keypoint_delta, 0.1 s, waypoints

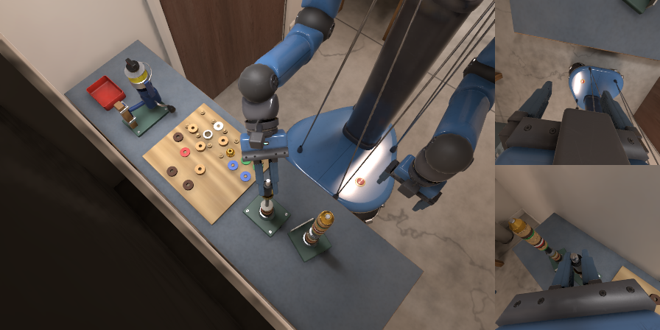R 15 652 224, 8 67 -74, -100 1 -10, 19. L 350 767 248, 0 100 0, -72 0 70, 94. Base. Camera 892, -4 92 39, 100 5 0

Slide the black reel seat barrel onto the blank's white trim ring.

R501554500493500499503499501 L500499500 B500499500
